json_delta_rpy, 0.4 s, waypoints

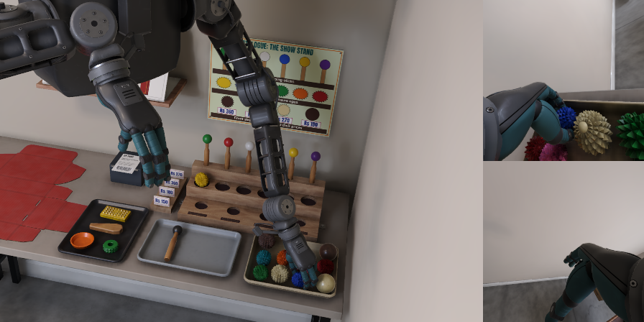R 422 -201 668, 0 0 -100, 100 0 0, 96, tips 15 -12 123, 21 106 124, 4 106 125, -13 107 122. L 378 359 28, 3 21 -98, -99 17 1, 41, tips 16 -22 125, 22 -79 126, 3 -77 126, -10 -40 66. Base. Camera 1091 -641 1170, -60 60 -53, 68 73 7

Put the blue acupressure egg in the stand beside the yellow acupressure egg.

{"left": {"position": {"x": -9.7, "y": 0.8, "z": 45.7}, "rotation": {"roll": -0.2, "pitch": -0.5, "yaw": 1.2}, "grip": 0.27, "thumb": {"thumb_x": -0.3, "thumb_y": -4.7, "thumb_z": -0.7}, "index": {"index_x": -0.1, "index_y": 0.0, "index_z": -0.1}, "middle": {"middle_x": 0.4, "middle_y": 2.9, "middle_z": -0.3}, "ring": {"ring_x": 0.0, "ring_y": 0.0, "ring_z": -0.5}}, "base": {"forward": -0.2, "left": -0.1, "turn_left": 0.0}}
